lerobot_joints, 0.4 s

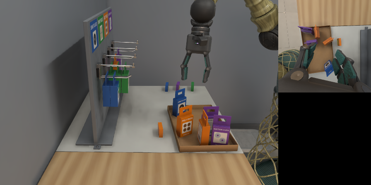R joints 148 19 26 105 -36 -43 2, 761 -119 219, 19 12 -97, 57 -82 1, 62. Torso joints 555. Camera 1418 489 522, -52 -76 -38, -83 56 -1
{"j1.pos": 147.6, "j2.pos": 18.5, "j3.pos": 26.1, "j4.pos": 104.5, "j5.pos": -35.8, "j6.pos": -43.1, "j7.pos": 1.6, "grip.pos": 55, "t1.pos": 554.7}

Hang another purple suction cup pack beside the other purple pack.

{"j1.pos": 141.6, "j2.pos": 21.3, "j3.pos": 33.3, "j4.pos": 106.8, "j5.pos": -39.7, "j6.pos": -41.8, "j7.pos": -14.7, "grip.pos": 55, "t1.pos": 554.8}
